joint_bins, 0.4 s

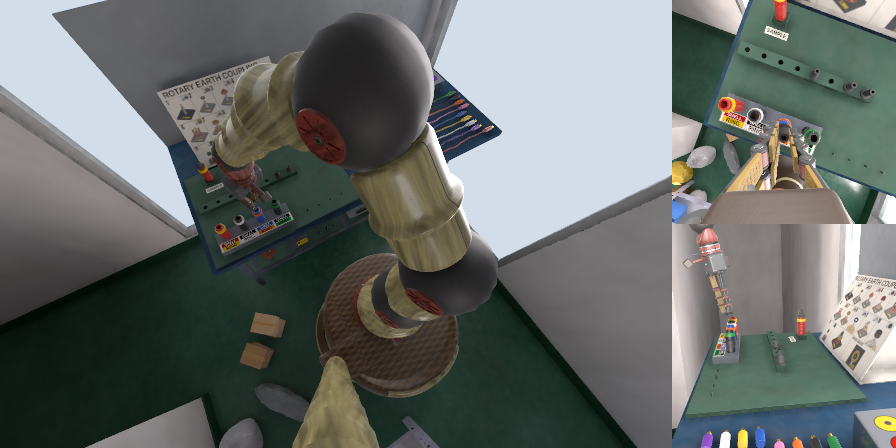R joints -23 0 31 108 0 30 0, 503 202 1039, 18 8 -98, 40 -92 0, 14. Torso joints 268. Camera 28 164 1737, 36 -20 -91, -48 -88 0

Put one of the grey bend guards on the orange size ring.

127 128 130 129 127 122 129 17 128
